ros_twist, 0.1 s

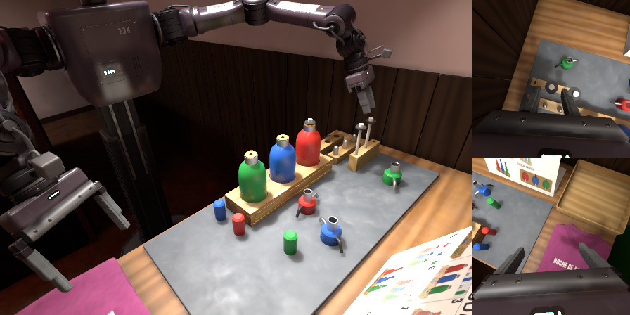R 646 -278 255, 39 22 -89, 48 -88 0, 110. L 647 571 220, 40 8 -91, 19 -98 0, 40. Base. Camera 1024 -270 585, -68 51 -53, 64 76 -8

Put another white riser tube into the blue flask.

right_twist: {linear: {x: 0.000, y: 0.000, z: 0.000}, angular: {x: 0.00, y: 0.00, z: 0.00}}
right_gripper: {position: 0.110}
left_twist: {linear: {x: 0.017, y: 0.002, z: -0.035}, angular: {x: 0.00, y: 0.00, z: 0.00}}
left_gripper: {position: 0.040}
cmd_vel: {linear: {x: 0.000, y: 0.000}, angular: {z: 0.00}}
